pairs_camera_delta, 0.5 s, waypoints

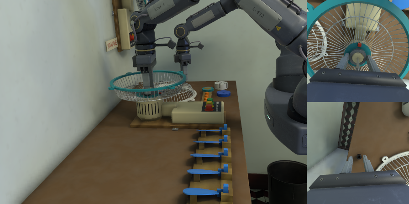R 153 -125 1531, 7 95 31, 15 30 -94, 32. L -15 -48 1062, 8 95 31, -16 32 -93, 54. Base. Camera 407, -8 -95 -31

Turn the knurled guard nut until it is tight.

R: position x=+0 y=+0 z=+0 | L: position x=+0 y=+1 z=+1 rotation rx=+3.1 ry=+35.5 rz=+11.9 grip=-8 | base forward=+0 left=+1 turn_left=+0.0
